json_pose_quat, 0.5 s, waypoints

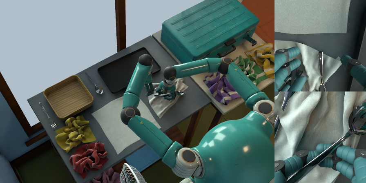R 524 11 794, 0 1 -100, -78 -63 0, 0, tips 0 -4 128, 12 3 130, -12 3 130. L 601 106 867, -4 0 -100, 100 -1 -4, 70, tips 0 44 146, 12 -43 147, -12 -43 147. Base. Camera -211 707 2466, 43 -29 -85, -53 -85 2
{"right": {"position": [0.524, 0.011, 0.794], "rotation": [0.004, -0.903, 0.430, 0.003], "gripper": 0.000, "thumb": [0.000, -0.004, 0.128], "index": [0.012, 0.003, 0.130], "middle": [-0.012, 0.003, 0.130]}, "left": {"position": [0.601, 0.106, 0.867], "rotation": [0.016, -0.711, -0.702, 0.014], "gripper": 0.070, "thumb": [0.000, 0.044, 0.146], "index": [0.012, -0.043, 0.147], "middle": [-0.012, -0.043, 0.147]}, "base": [0.000, 0.000, 0.000]}

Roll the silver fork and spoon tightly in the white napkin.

{"right": {"position": [0.524, 0.011, 0.784], "rotation": [0.004, -0.903, 0.429, 0.003], "thumb": [0.000, -0.002, 0.127], "index": [0.012, 0.001, 0.129], "middle": [-0.012, 0.001, 0.129]}, "left": {"position": [0.602, 0.107, 0.867], "rotation": [0.016, -0.715, -0.698, 0.013], "gripper": 0.071, "index": [0.012, -0.044, 0.147]}}
